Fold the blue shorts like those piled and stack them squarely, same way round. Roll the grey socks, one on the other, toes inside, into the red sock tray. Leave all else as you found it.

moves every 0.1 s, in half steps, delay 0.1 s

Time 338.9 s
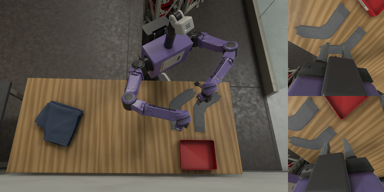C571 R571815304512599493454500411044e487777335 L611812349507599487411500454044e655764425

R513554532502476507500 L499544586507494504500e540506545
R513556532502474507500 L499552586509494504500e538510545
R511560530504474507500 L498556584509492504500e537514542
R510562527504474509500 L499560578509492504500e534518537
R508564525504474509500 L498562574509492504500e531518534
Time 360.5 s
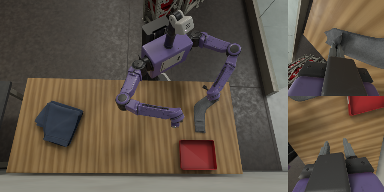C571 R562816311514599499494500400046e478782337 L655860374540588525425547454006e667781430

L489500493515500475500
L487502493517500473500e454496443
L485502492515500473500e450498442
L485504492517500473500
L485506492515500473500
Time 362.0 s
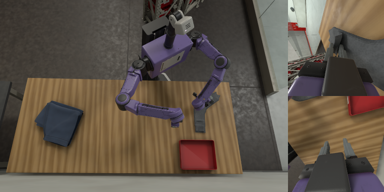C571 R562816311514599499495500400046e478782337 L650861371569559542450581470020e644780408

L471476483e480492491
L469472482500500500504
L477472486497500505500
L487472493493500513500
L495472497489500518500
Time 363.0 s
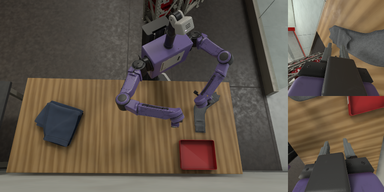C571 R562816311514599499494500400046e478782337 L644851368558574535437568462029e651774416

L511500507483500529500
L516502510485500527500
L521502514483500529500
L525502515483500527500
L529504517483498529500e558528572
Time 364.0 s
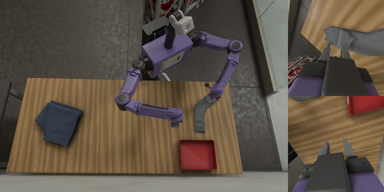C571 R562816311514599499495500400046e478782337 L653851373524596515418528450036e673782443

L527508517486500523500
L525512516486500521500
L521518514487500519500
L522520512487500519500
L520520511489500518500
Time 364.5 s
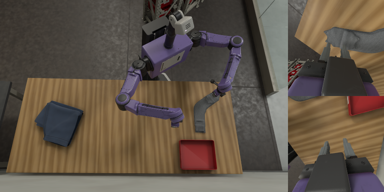C571 R562816311514599499495500400046e478782337 L658854376508600505415510449036e677788454

L518518511490500514500
L513512507494500509500
hold
hold
hold
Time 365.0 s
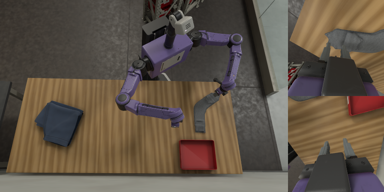C571 R562816311514599499494500400046e478782337 L661857378500600500414500448036e678790459

hold
L502506500
L504514501
L506522501e502518500
L506526501e502520500
L506530501e501514502
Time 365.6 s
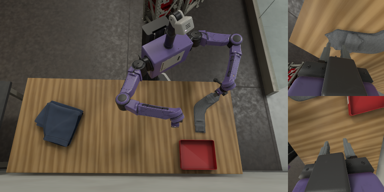C571 R562816311514599499495500400046e478782337 L662859378500600500414500448036e679792459

L506532501e500514498
L504532501
L502530500
L500528500
L500524500500500500496
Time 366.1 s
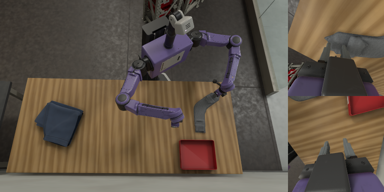C571 R562816311514599499494500400046e478782337 L663865378500600500414500448036e679795459

L498516500
L497508497500500500495
L495502497
L495502497500500500492
L495500497
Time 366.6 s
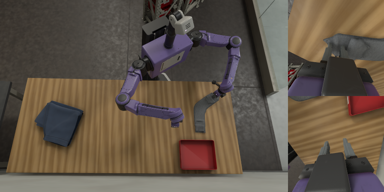C571 R562816311514599499495500400046e478782337 L662868378500600500414500448019e679795458

L495500497500500500497
L495500497
L495500497500500500494
L495500497
L495502497500500500496
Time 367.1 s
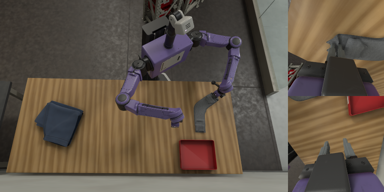C571 R562816311514599499495500400046e478782337 L661868377500600500414500448010e678795457

L495502497
L495502497500500500503
hold
L496500499
hold
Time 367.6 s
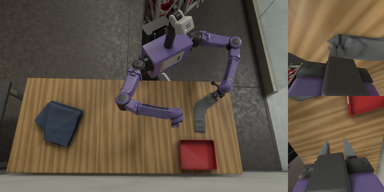C571 R562816311514599499495500400046e478782337 L660868377500600500414501448005e678795456

L498500500500500500495
hold
hold
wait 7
L500494500503500497500
L500488500506500491500
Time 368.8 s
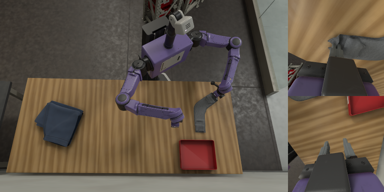C571 R562816311514599499494500400046e478782337 L660868376501600501414501448003e678795456

L498482500510500484500
L497478497511500480500
L497476497514500477500
L495478497515500475500
L495480497517500473500e483478451
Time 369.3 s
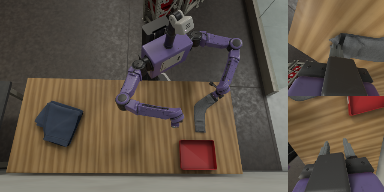C571 R562816311514599499494500400046e478782337 L659864376514599509415516449003e676790449

L493484496517500471500
L491484494518500469500
L489486493518500467500
L487486493518500467500
L485488492520500468500
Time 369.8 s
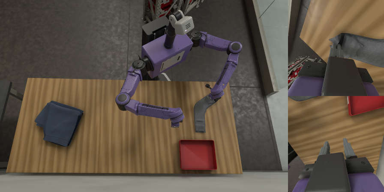C571 R562816311514599499494500400046e478782337 L657861375534592520421540453003e671785437

L485490492520500468500e454478429
L486492490520500468500e451486430
L486496490518500467500e449488434
L486500490518500469500
L485502492517500471500
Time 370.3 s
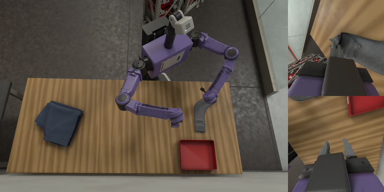C571 R562816311513599499495500400046e478782337 L655859373553578532433562460003e661781423

L487502493517500473500
L487504493515500475500
L487506493514500477500
L489508493512500478500
L491506496511500482511
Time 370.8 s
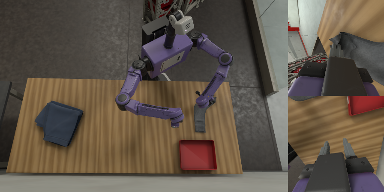C571 R562816311514599499494500400046e478782337 L652860372566564540446577467003e649780412

L495502497
L500496500503500495507
L503494503
L503490503e505498503
L491484496e498496500
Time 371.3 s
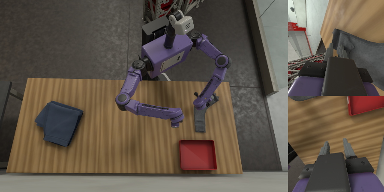C571 R562816311514599499495500400046e478782337 L652860372569559542450581469020e646780410

L479478486
L469474482
L469472482500500500503
L477474486497500505500
L487476493493500513500
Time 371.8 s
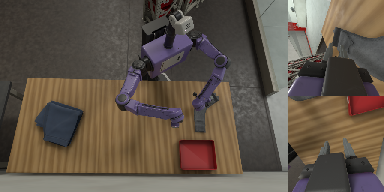C571 R562816311514599499494500400046e478782337 L647855369569559542449581469023e643778408

L495478497489500520500
L496480499486500523503e545488536
L497482497484500525500e550494539
L497482497484500525500
L497488497483500527500
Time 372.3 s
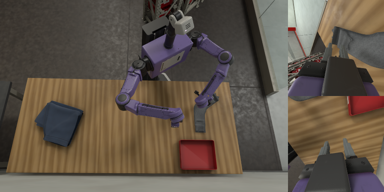C571 R562816311514599499494500400046e478782337 L646851368559573535438568462026e651775415

L498492500483500529503
L500496500483500529500
L503498503482500531500e553518550
L509500506482500531500
L514502510482500531500
